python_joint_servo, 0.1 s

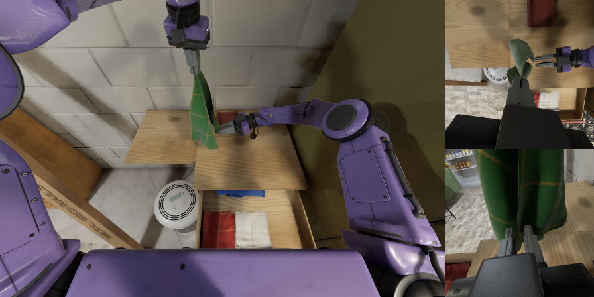R joints 107 10 25 66 73 -76 -106, 584 7 1030, -10 95 -31, 99 10 0, 18. L joints 151 -1 30 63 11 -96 44, 578 83 1309, 21 0 -98, -21 -98 -4, 2. Torso joints 824. Base. Head 0 54. Camera 123 1 1530, 58 0 -81, 0 -100 0
right.servo_j([1.866, 0.173, 0.432, 1.154, 1.271, -1.334, -1.852])
right.gripper.move(0.018)
left.servo_j([2.635, -0.021, 0.516, 1.098, 0.186, -1.675, 0.765])
left.gripper.move(0.002)
torso.move(0.824)
base.move(0.000, 0.000, 0.000)
head.move(-0.001, 0.949)

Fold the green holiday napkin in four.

right.servo_j([1.865, 0.165, 0.437, 1.164, 1.274, -1.314, -1.869])
left.servo_j([2.635, -0.020, 0.515, 1.099, 0.186, -1.675, 0.766])
left.gripper.move(0.000)
head.move(-0.001, 0.946)
